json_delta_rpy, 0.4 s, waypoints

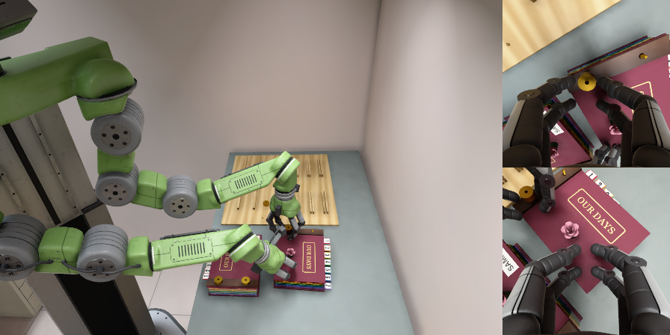R 405 422 67, 3 58 -82, 100 -5 0, 12, tips 18 -14 146, 18 14 147, -18 14 147, -18 -14 147. L 315 532 64, 0 0 -100, 98 21 0, 30, tips 19 23 146, 18 -23 147, -18 -22 147, -18 23 147. Base. Camera 864 -87 904, -61 55 -57, 70 71 -7

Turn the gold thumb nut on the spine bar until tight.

{"right": {"position": {"x": -0.8, "y": -1.4, "z": -4.2}, "rotation": {"roll": -0.3, "pitch": 0.1, "yaw": 0.1}, "grip": 0.10, "thumb": {"thumb_x": 0.0, "thumb_y": 0.1, "thumb_z": 0.0}, "index": {"index_x": 0.0, "index_y": 0.6, "index_z": -0.6}, "middle": {"middle_x": 0.0, "middle_y": 2.2, "middle_z": 1.0}, "ring": {"ring_x": 0.0, "ring_y": -2.4, "ring_z": 1.8}}, "left": {"position": {"x": 12.6, "y": 9.6, "z": -0.9}, "rotation": {"roll": 0.0, "pitch": 0.2, "yaw": 50.2}, "thumb": {"thumb_x": 0.0, "thumb_y": 0.1, "thumb_z": 0.0}, "index": {"index_x": 0.0, "index_y": 0.5, "index_z": 0.0}, "middle": {"middle_x": 0.0, "middle_y": -0.3, "middle_z": 0.1}, "ring": {"ring_x": 0.0, "ring_y": 0.1, "ring_z": -0.1}}}
